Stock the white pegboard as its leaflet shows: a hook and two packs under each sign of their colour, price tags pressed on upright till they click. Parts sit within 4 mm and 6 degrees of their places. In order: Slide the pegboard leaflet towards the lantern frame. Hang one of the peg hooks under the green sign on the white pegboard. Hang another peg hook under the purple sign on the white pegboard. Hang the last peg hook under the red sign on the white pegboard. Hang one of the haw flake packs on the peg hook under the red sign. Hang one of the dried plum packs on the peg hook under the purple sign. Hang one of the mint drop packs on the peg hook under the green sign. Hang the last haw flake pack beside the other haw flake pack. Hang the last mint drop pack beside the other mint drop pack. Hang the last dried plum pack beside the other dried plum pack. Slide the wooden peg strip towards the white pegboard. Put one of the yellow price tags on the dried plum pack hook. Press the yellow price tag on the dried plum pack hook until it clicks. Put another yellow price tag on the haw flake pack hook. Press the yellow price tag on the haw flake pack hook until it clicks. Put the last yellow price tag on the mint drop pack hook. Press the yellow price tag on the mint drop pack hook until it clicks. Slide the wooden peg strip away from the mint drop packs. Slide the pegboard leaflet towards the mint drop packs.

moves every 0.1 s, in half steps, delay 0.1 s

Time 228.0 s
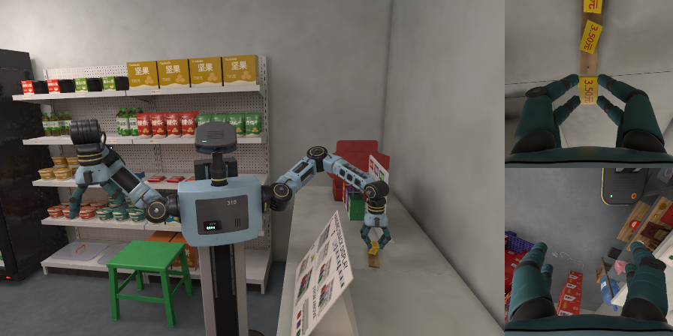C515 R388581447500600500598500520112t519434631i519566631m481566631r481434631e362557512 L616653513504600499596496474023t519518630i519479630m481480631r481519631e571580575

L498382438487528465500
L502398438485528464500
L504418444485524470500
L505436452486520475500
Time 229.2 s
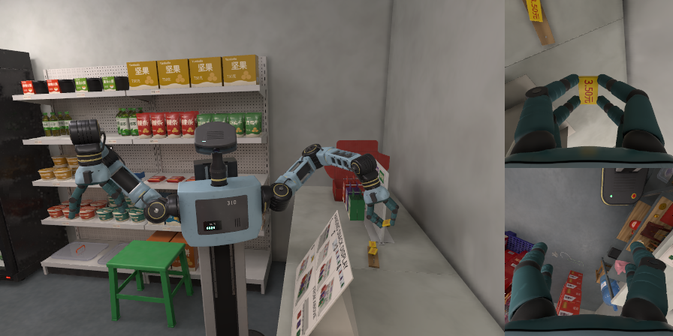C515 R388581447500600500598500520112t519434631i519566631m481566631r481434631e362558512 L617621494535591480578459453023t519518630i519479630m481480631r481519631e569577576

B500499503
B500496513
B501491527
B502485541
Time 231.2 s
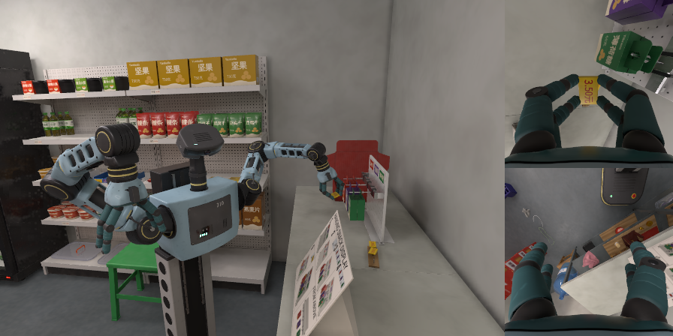C515 R429581406500600500570500572112t519434631i519566631m481566631r481434631e370558445 L591621574541591503591459506023t519518630i519479630m481480631r481519631e506578613

L493496499 B492484553
B490481564
B490478571
B490476576
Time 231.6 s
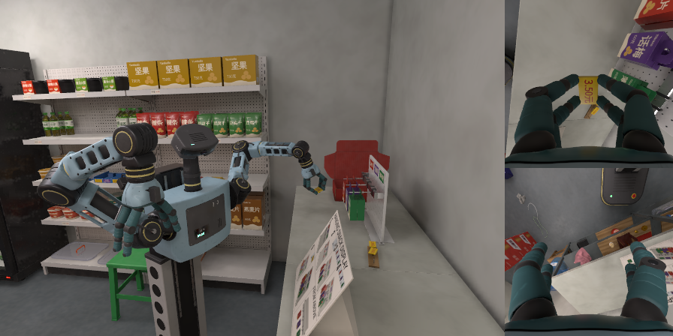C515 R440581403500600500557500582112t519434631i519566631m481566631r481434631e376558433 L573621595540591510589459520023t519518630i519479630m481480631r481519631e486578620

B489476578
B489476578
B490477574
B491479568
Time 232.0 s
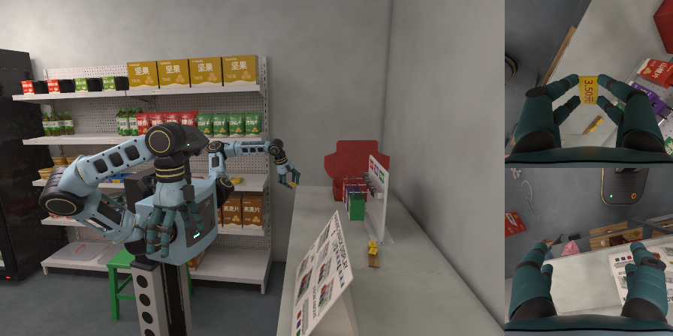C515 R457581402500600500538500593112t519434631i519566631m481566631r481434631e387558418 L544621618537591518582459539023t519518630i519479630m481480631r481519631e454578623

B492483558
B493486547
B495490535
B497494521
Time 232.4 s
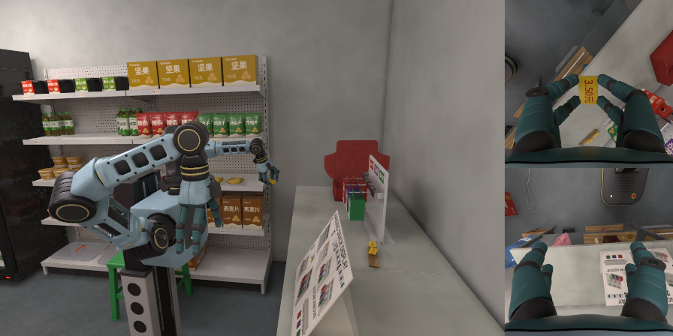C515 R469581403500600500523500597112t519434631i519566631m481566631r481434631e399558407 L521621631534591524575459552023t519518630i519479630m481480631r481519631e429578622

hold
hold
hold
hold
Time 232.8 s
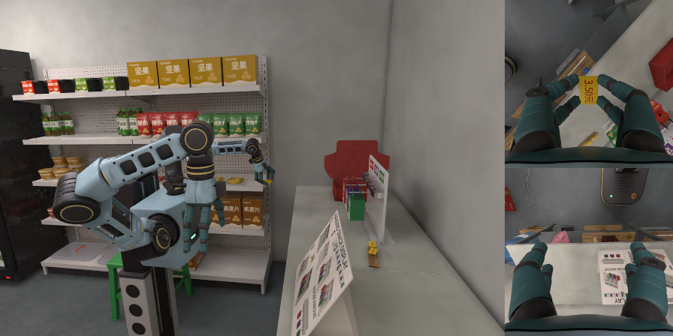C515 R471581404500600500520500598112t519434631i519566631m481566631r481434631e401558405 L518621633533591524574459554023t519518630i519479630m481480631r481519631e423578621

hold
L524498503506508492500
L552498507513516481500
L586500515519526469500
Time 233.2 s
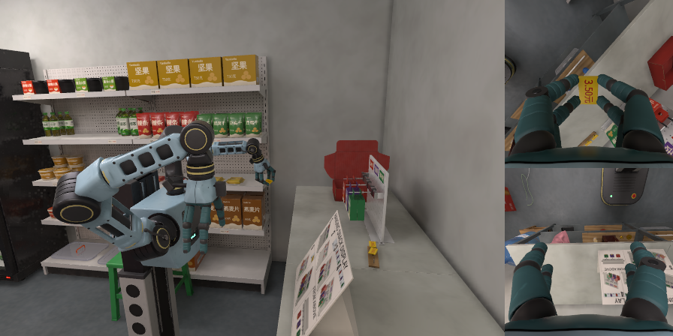C515 R471581404500600500520500598112t519434631i519566631m481566631r481434631e401558405 L520621633535590525574457551023t519518630i519479630m481480631r481519631e424578621

L607500519525534459500
L620498521527540447500
L627498519529544440500
L632498513526546435500
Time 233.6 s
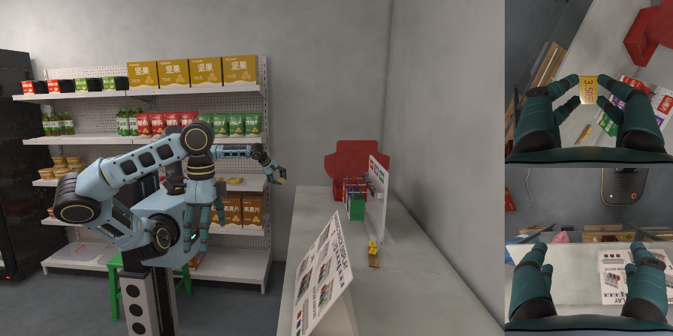C515 R471581404500600500520500598112t519434631i519566631m481566631r481434631e401558405 L538621636560575527569434530023t519518630i519479630m481480631r481519631e428581624

L634500506523546432500
L637502495516548432500
L640506485514548431500
L641510468508546432500
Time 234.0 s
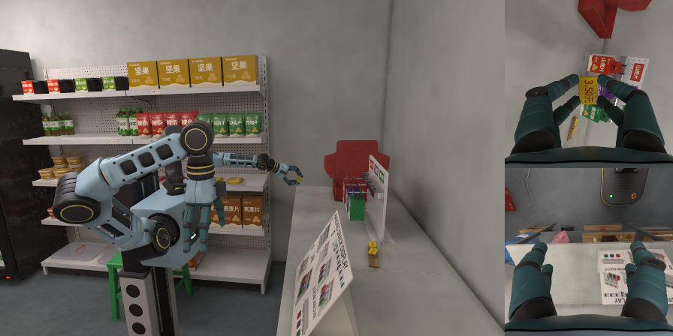C515 R471581404500600500520500598112t519434631i519566631m481566631r481434631e401558405 L562620637588545513544411506023t519518630i519479630m481480631r481519631e436590628

L639516454505542436500
L628520439500536446500
L614516430500530454500
L590510432499522465500
